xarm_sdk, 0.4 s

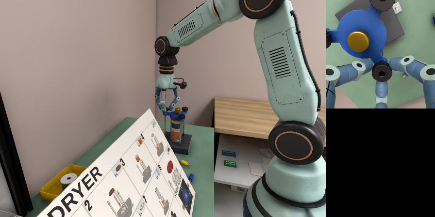R 388 -188 173, -1 0 -100, 86 52 0, 28, tips 0 -21 146, 20 11 147, -18 12 146. Base. Camera 203 543 448, 24 -91 -35, -96 -27 3
arm.set_servo_cartesian([387.7, -188.0, 172.9, -179.8, -0.3, 121.2])
arm.set_gripper_position(165)
arm.move_thumb(0.0, -20.7, 146.2)
arm.move_index(20.5, 10.6, 146.7)
arm.move_middle(-17.9, 12.2, 146.1)
base.move(0.0, 0.0, 0.0)

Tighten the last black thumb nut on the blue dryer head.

arm.set_servo_cartesian([388.2, -187.4, 176.6, -179.8, -0.3, 121.3])
arm.set_gripper_position(189)
arm.move_thumb(0.0, -24.0, 146.2)
arm.move_index(20.7, 11.5, 146.5)
arm.move_middle(-19.9, 12.7, 146.1)
base.move(-0.1, -0.2, 0.0)
